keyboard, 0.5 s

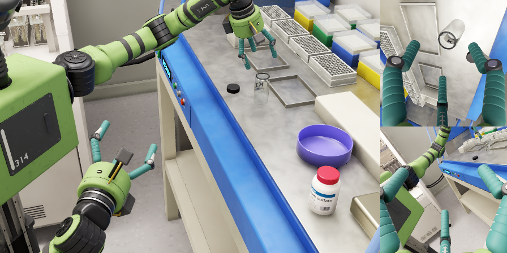R -133 547 731, 22 -11 97, 97 -5 -23, 102. L 183 591 1187, 35 93 11, -70 33 -63, 78. Camera 742, -1 57 82, 100 1 0

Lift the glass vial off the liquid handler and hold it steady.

R> d5 f27 w15 i8 l1 L> d10 f18 w3 i5 e16 j3
